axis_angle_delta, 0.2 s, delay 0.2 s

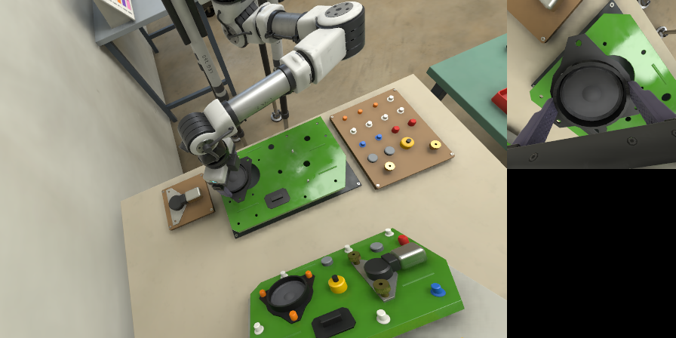R 646 -219 122, 0 0 -100, -85 52 0, 96. Base. Camera 940 -141 705, -44 -2 -90, 37 91 -20

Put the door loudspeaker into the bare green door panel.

position: 0.0 -0.1 0.1; rotation: 0.74 0.67 0.05 0.1; gripper: 8.6
base: -2.2 3.5 0.0
